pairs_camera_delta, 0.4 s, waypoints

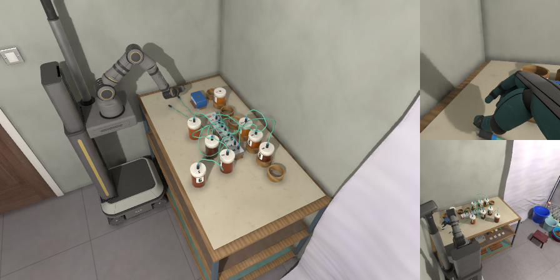R -219 -348 1836, -29 -6 95, 90 -35 25, 14, tips 13 20 104, 13 58 105, 5 36 62. Base. Camera 1187, 0 -68 -73

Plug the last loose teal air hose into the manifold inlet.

position x=+1 y=+51 z=+49 rotation rx=+0.0 ry=-0.7 rz=-0.9 grip=+1 thumb thumb_x=+0 thumb_y=+0 thumb_z=+0 index index_x=+0 index_y=+0 index_z=+0 middle middle_x=+0 middle_y=+0 middle_z=+0
